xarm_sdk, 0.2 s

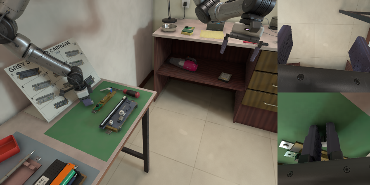R 60 -283 15, 3 14 -99, -97 24 0, 13. L 524 195 323, 6 -33 -94, -91 -40 8, 94. Base. Camera 847 -447 621, -68 42 -60, 55 83 -4
right.set_servo_cartesian([60.3, -283.3, 14.5, 180.0, 8.0, -103.8])
right.set_gripper_position(114)
left.set_servo_cartesian([524.1, 194.9, 322.5, 175.0, -19.1, -64.6])
left.set_gripper_position(850)
base.move(0.0, 0.0, 0.0)

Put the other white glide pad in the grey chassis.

right.set_servo_cartesian([61.0, -283.9, 19.5, 180.4, 7.8, -103.3])
right.set_gripper_position(0)
